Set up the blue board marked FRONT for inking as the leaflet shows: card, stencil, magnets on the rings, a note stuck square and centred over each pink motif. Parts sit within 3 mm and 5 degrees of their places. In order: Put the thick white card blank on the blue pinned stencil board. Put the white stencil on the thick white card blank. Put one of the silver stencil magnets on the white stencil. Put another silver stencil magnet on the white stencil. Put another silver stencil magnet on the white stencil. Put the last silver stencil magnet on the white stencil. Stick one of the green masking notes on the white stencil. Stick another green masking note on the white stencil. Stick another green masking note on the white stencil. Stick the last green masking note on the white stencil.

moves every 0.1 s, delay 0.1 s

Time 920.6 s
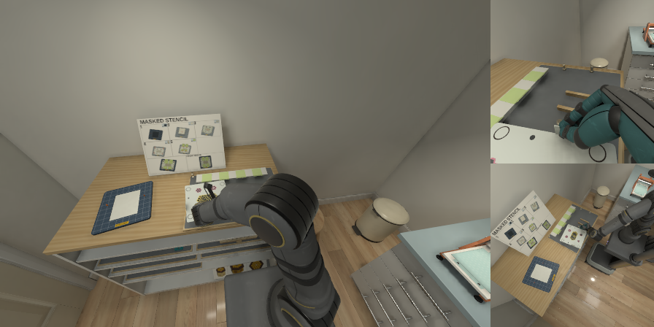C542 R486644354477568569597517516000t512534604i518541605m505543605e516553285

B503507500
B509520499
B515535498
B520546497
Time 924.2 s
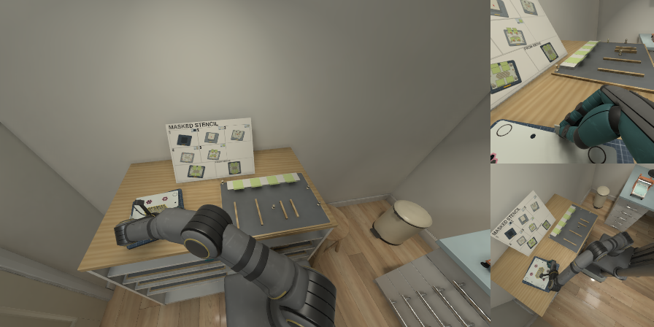C542 R430653347479570568597507523000t513534604i517541605m504543605e483585291

R501500501501499499500m501492495
R501501501502498498500
R501502501502496497500
R501502500502496497500
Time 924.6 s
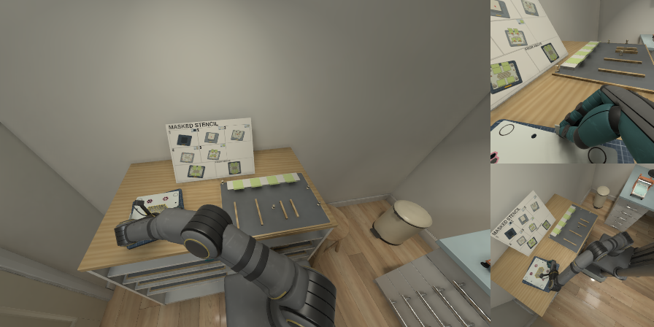C542 R430653347479569569597505524000t513534604i517542605m503542605e483585291

R501501500502496498500
R501501500503497498500
hold
R500501501501499499500
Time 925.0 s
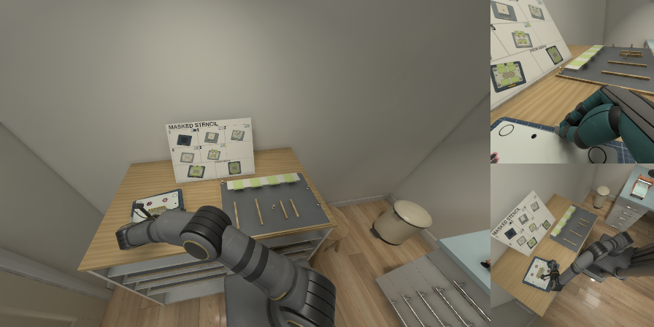C542 R430654347478568570596502528000t513534604i517542605m503543605e483585290

hold
R501500500
R501499500
hold
R501500501501499500500
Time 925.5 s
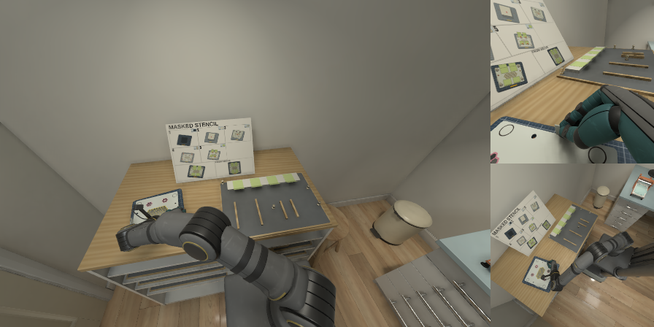C542 R430654347478568570596501529000t513534604i517542605m503543605e482585290

R501501501502498499500
R501503501503498499500
R501504500
R500505500
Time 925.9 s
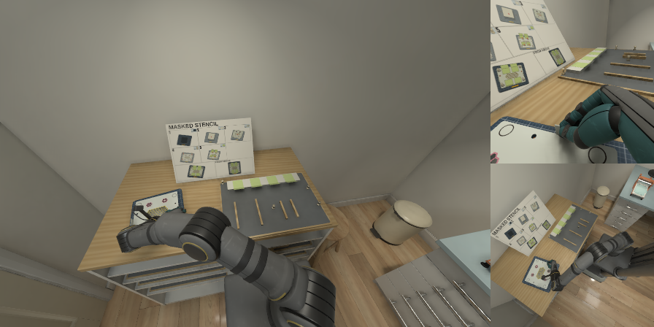C542 R430655347477567571595499531000t513534604i517542605m503543605e482585290

R500505500
R501505500
R501505500
hold
